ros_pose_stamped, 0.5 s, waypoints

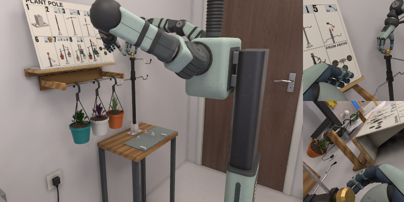R 637 -244 1265, 6 -11 -99, 26 96 -9, 36, tips 13 15 105, 20 63 106, 5 63 105, -8 34 55. L 493 64 1289, -3 -70 -72, -92 30 -24, 81, tips 13 10 103, 18 -89 104, 3 -89 105, -11 -90 102. Base. Camera -215 917 1333, 51 -82 -26, -85 -52 -1
right_pose: {position: {x: 0.6368, y: -0.2444, z: 1.2648}, orientation: {x: 0.128, y: 0.990, z: -0.050, w: 0.039}}
right_gripper: {position: 0.0360}
right_thumb: {thumb_x: 0.0126, thumb_y: 0.0147, thumb_z: 0.1046}
right_index: {index_x: 0.0196, index_y: 0.0633, index_z: 0.1055}
right_middle: {middle_x: 0.0050, middle_y: 0.0633, middle_z: 0.1053}
right_ring: {ring_x: -0.0082, ring_y: 0.0338, ring_z: 0.0553}
left_pose: {position: {x: 0.4932, y: 0.0641, z: 1.2886}, orientation: {x: 0.509, y: -0.774, z: 0.304, w: 0.223}}
left_gripper: {position: 0.0806}
left_thumb: {thumb_x: 0.0126, thumb_y: 0.0103, thumb_z: 0.1033}
left_index: {index_x: 0.0178, index_y: -0.0890, index_z: 0.1043}
left_middle: {middle_x: 0.0033, middle_y: -0.0895, middle_z: 0.1053}
left_ring: {ring_x: -0.0106, ring_y: -0.0901, ring_z: 0.1021}
base: {forward: 0.0000, left: 0.0000, turn_left: 0.000}

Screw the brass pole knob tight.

right_pose: {position: {x: 0.6383, y: -0.2438, z: 1.2641}, orientation: {x: 0.129, y: 0.990, z: -0.050, w: 0.038}}
right_gripper: {position: 0.0364}
right_thumb: {thumb_x: 0.0128, thumb_y: 0.0140, thumb_z: 0.1046}
right_index: {index_x: 0.0200, index_y: 0.0637, index_z: 0.1055}
right_ring: {ring_x: -0.0082, ring_y: 0.0338, ring_z: 0.0554}
left_pose: {position: {x: 0.4941, y: 0.0639, z: 1.2881}, orientation: {x: 0.510, y: -0.774, z: 0.304, w: 0.223}}
base: {forward: 0.0001, left: 0.0000, turn_left: 0.000}
